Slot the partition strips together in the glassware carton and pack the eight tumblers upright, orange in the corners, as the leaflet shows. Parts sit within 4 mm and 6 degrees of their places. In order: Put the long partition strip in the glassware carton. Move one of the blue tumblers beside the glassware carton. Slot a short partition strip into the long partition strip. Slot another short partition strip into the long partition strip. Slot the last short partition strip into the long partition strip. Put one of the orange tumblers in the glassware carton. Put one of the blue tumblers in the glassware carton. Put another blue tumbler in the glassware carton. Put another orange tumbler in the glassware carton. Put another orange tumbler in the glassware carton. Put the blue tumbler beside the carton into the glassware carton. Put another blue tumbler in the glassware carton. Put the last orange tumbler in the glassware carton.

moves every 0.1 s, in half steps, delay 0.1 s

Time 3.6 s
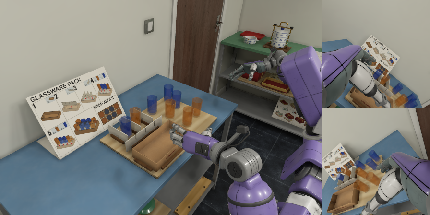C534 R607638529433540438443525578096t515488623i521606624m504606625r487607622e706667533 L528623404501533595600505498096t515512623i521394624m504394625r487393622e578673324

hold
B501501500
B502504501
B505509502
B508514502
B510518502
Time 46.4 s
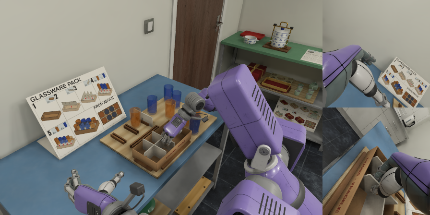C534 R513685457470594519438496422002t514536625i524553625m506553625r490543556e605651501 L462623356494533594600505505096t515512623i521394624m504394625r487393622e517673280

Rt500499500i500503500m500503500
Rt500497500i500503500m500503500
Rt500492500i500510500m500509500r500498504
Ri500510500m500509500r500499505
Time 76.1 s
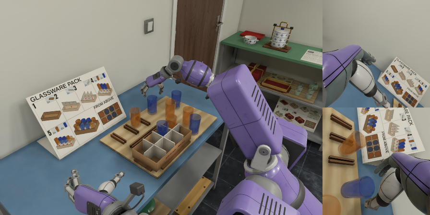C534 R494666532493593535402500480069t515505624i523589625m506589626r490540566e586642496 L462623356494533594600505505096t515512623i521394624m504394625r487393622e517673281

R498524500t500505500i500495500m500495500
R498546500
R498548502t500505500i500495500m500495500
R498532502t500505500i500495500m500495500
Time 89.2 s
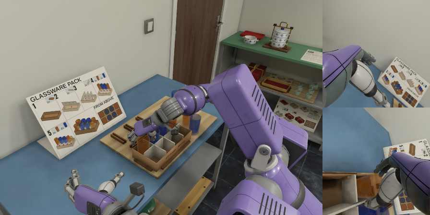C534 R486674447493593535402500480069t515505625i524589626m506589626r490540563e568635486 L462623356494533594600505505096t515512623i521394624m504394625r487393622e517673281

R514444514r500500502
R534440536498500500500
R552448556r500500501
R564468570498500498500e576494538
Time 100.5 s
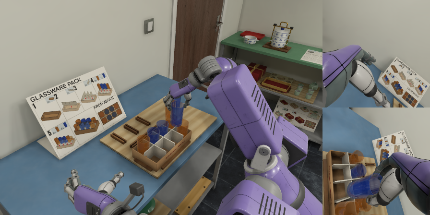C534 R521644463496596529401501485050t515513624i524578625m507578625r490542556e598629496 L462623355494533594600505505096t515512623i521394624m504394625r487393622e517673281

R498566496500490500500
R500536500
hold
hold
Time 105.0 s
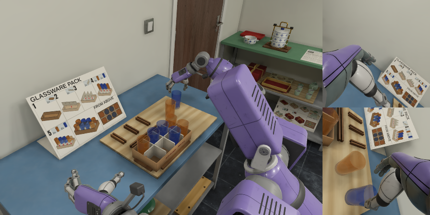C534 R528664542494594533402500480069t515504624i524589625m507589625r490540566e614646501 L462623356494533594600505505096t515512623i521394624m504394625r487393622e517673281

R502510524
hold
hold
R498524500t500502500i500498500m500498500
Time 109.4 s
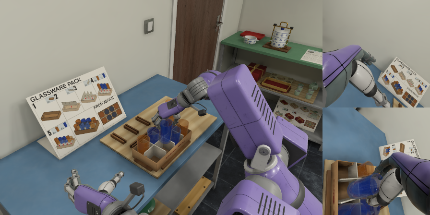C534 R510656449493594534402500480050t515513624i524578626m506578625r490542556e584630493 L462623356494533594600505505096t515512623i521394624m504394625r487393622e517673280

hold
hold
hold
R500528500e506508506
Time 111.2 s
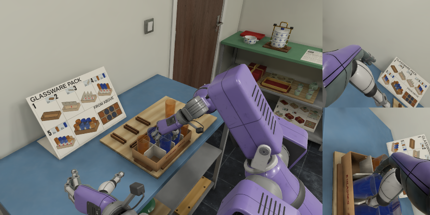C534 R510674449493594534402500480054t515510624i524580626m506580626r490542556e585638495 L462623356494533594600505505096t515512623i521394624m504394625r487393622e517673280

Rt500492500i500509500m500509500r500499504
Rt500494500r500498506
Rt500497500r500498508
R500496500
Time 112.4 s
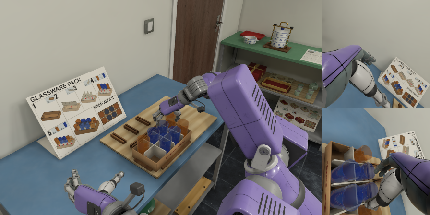C534 R512661467493594533402500480069t515505624i524589626m506589626r490540566e597636498 L462623356494533594600505505096t515512623i521394624m504394625r487393622e517673280

R512504606
R512506604500500500500
R514508608
R514510606
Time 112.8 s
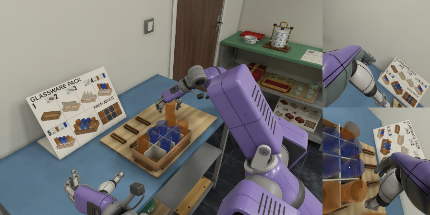C534 R515661494493594532402500480069t515505624i524589626m506589626r490540566e609642501 L462623355494533594600505505096t515512623i521394624m504394625r487393622e517673280

R512512604500500500500e520508500
R510512598e514504500
R510516584
R508518558
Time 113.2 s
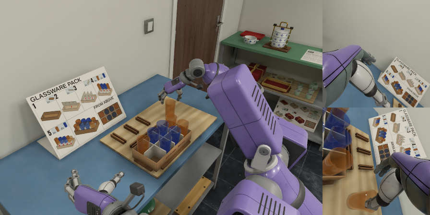C534 R518664516493595532402500480069t515505624i524589626m506589626r490540566e612644501 L462623356494533594600505505096t515512623i521394624m504394625r487393622e517673280

R504512532500502500500
hold
hold
hold
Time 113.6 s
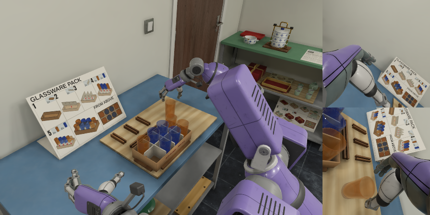C534 R518666522494595532402500480069t515505624i524589626m506589626r490540566e612645501 L462623356494533594600505505096t515512623i521394624m504394625r487393622e517673280

R500524500t500503500m500497500
R498546502t500505500i500497500m500495500
R498546502
R500534500t500504500m500495500
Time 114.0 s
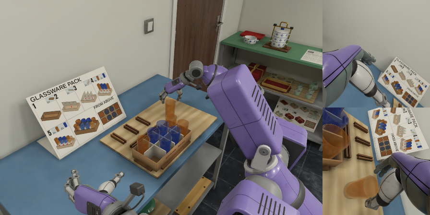C534 R518672522494595532402500480063t515508624i524587626m506585626r490540566e614648501 L462623356494533594600505505096t515512623i521394624m504394625r487393622e517673280

R500518500t500504500i500497500m500495500
Rt500504500m500495500
Rt500504500i500497500m500495500
Rt500499500i500496500m500494500
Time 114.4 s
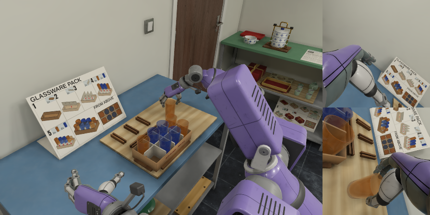C534 R518676522494595532402500480056t515511624i524584626m506580626r490540566e614649501 L462623356494533594600505505096t515512623i521394624m504394625r487393622e517673280

Rm500499500
Ri500496500
Ri500495499
Ri500494499
Ri500498500
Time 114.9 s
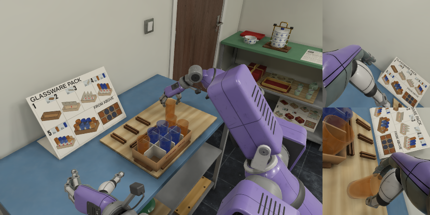C534 R518676522494595532402500480054t515510624i524578625m506579626r490540566e614648501 L462623356494533594600505505096t515512623i521394624m504394625r487393622e517673280

Rt500507500i499499500m500496499
Rt501513499i499496499m500494498r500500497
Rt501516498i499493499m500492498
Rr500500497
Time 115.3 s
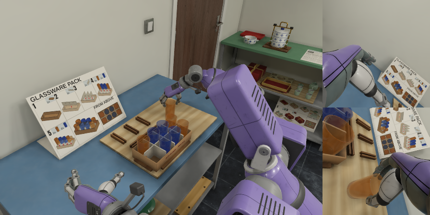C534 R518676522494595532402500480050t515512624i524578625m506577625r490540563e614649501 L462623356494533594600505505096t515512623i521394624m504394625r487393622e517673280

Rt500515498i499491499m500492498r500500497
hold
R500496500r500500497
R500476498
R500450496i499492499r500501497
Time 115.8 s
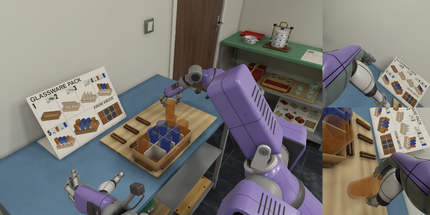C534 R518675522494595532402500480050t515512624i524577625m506577625r490540560e614648501 L462623356494533594600505505096t515512623i521394624m504394625r487393622e517673280

R498424490e484470498
R494408482e476462494
R492408464r500501498e472462494
R488416442e472462492
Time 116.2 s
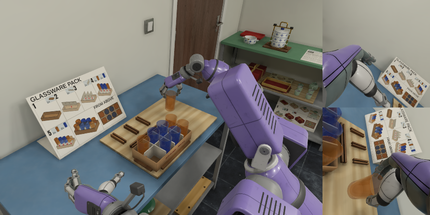C534 R517656518494595532402500480050t515512624i524577625m506577625r490542557e609641500 L462624356494533594600505505096t515512623i521394624m504394625r487393622e517673280

R482436420
R480458406
R478470400
R478472398
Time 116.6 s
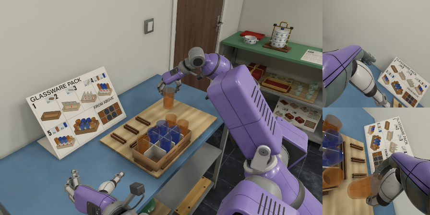C534 R513645498494594532402500480050t515512624i524577625m506577625r490542556e603635499 L462623356494533594600505505096t515512623i521394624m504394625r487393622e517673280

R478474400
R476474398e458464482
R476474398
R478474400
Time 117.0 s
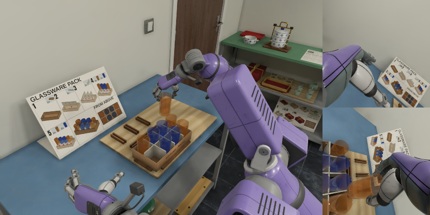C534 R508640476494594532402500480050t515512624i524577625m506577625r490542556e593628495 L462623356494533594600505505096t515512623i521394624m504394625r487393622e517673280

R478474402
R478474400e436476466
R478472396
R478480402
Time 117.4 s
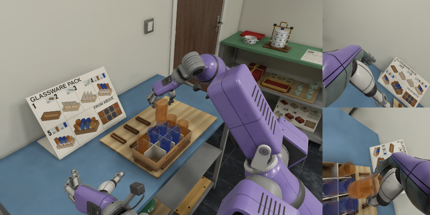C534 R504635457494595532402500480050t515512624i524577625m506577625r490542556e584623490 L462623356494533594600505505096t515512623i521394624m504394625r487393622e517673280

R480506410
R484540422
R488572448
R494590470
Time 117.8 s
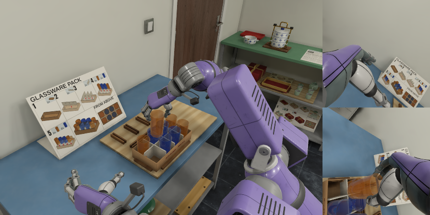C534 R499642438494594532402500480050t515512624i524577625m506577625r490542556e571622482 L462623355494533594600505505096t515512623i521394624m504394625r487393622e517673280

R498582488e498530514
R500562496e502526514
R500534498e502514508
R500510500e502502502
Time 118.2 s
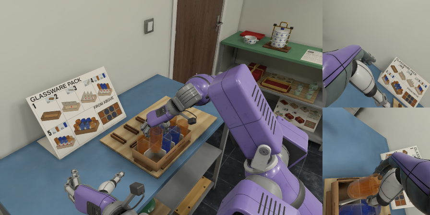C534 R499655436494595532402500480050t515512624i524577625m506577625r490542556e570627484 L462623356494533594600505505096t515512623i521394624m504394625r487393622e517673280

hold
hold
hold
hold
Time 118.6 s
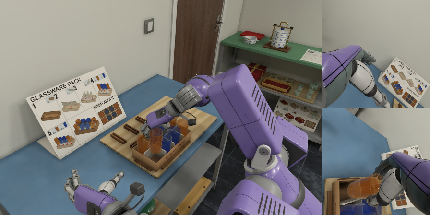C534 R499656436494595532402500480050t515512624i524577625m506577625r490542556e570627484 L462623356494533594600505505096t515512623i521394624m504394625r487393622e517673280

R500528500
R500558500
R500574500
R500572498
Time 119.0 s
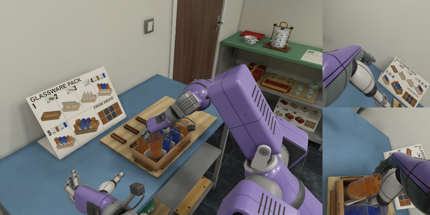C534 R499666436494595532402500480050t515512624i524577625m506577625r490542556e570632486 L462623356494533594600505505096t515512623i521394624m504394625r487393622e517673280

R500556498
R500534500
R500516500
hold
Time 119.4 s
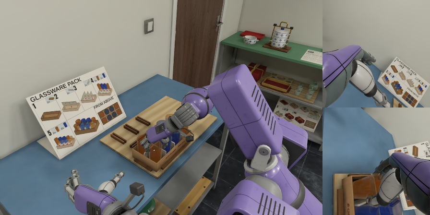C534 R499675436494595532402500480050t515512624i524577625m506577625r490542556e569637487 L462623356494533594600505505096t515512623i521394624m504394625r487393622e517673280

hold
Rt500511499i500494499m500494499r500501500
R500498500t500504500i500498500m500498500
Rt500499500i500501500m500501500r500499500
Rt500499500i500502500m500501500r500499500
R500498500t500498500i500502500m500502500
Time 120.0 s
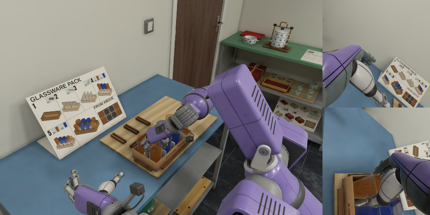C534 R499675436494595532402500480053t515511624i524578625m506578625r490542556e569637487 L462623356494533594600505505096t515512623i521394624m504394625r487393622e517673280

Rt500498500i500502500m500502500
Rt500495500i500507500m500507500r500500502
R500486500t500494500i500509500m500509500r500499505
R500462500t500496500r500498507
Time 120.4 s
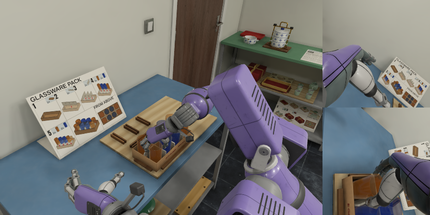C534 R499674436494595532402500480058t515508624i524581625m506581625r490542556e569637487 L462623356494533594600505505096t515512623i521394624m504394625r487393622e517673280

R506438506r500498506e510466496
R516422516502504500500r500500505e520458500
R532422532502506500500e536460508
R550434548500506500500
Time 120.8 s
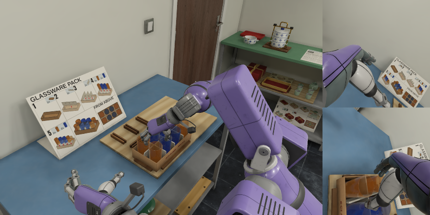C534 R500662437494594532402500481069t515504624i524589625m506588625r490540564e571631486 L462623355494533594600505505096t515512623i521394624m504394625r487393622e517673280

R564454562500506500500t500501500r500500501
R568468568500506500500
R570480570500506498500
R572488572502508498500
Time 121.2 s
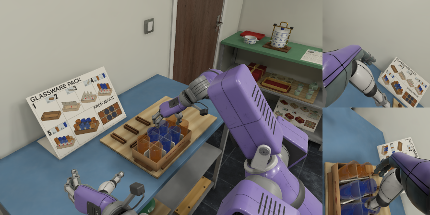C534 R515651451495594533401499486069t515505624i524589625m506588625r490540566e590629494 L462623356494533594600505505096t515512623i521394624m504394625r487393622e517673280

R572490572502508498500e592514526
R572490572500506498500
R570492568500506500500
R570492570502506500500
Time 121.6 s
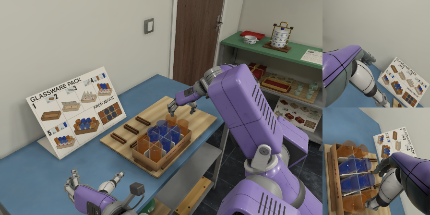C534 R531648467497594533400500491069t515505624i524589625m506588625r490540566e610634499 L462623355494533594600505505096t515512623i521394624m504394625r487393622e517673280

R572490572502506498500
R570490570500506498500
R560492560500506498500
R548494546500506498500
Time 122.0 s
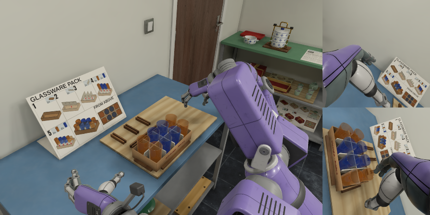C534 R546646482498594534400500495069t515505624i524589625m506588625r490540566e628640499 L462623356494533594600505505096t515512623i521394624m504394625r487393622e517673280

R530496530
hold
hold
hold
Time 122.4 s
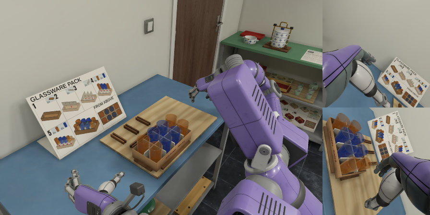C534 R552646488499594534400500497069t515505624i524589625m506588625r490540566e632642498 L462623356494533594600505505096t515512623i521394624m504394625r487393622e517673280

hold
hold
hold
hold
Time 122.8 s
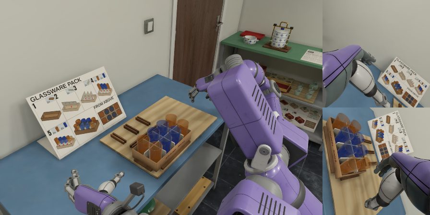C534 R552646488500594534400501497069t515505624i524589625m506588625r490540566e631642498 L462623356494533594600505505096t515512623i521394624m504394625r487393622e517673280

hold
hold
hold
hold
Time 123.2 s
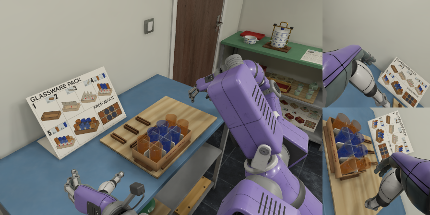C534 R552646488500594534400501497069t515505624i524589625m506588625r490540566e631642498 L462623356494533594600505505096t515512623i521394624m504394625r487393622e517673280

done
